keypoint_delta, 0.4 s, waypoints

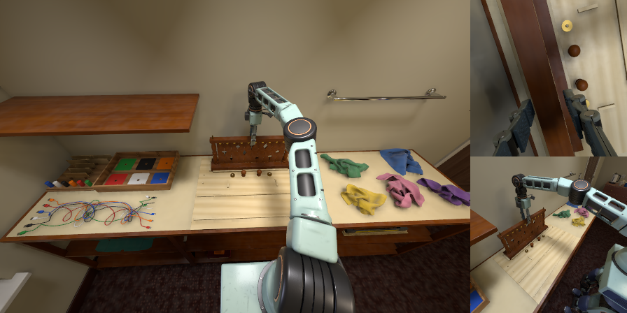R 101 567 722, 0 100 0, 4 0 -100, 46. Base. Camera 814, 0 70 71, 100 0 0

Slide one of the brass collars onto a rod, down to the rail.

R500484497500499495500499504
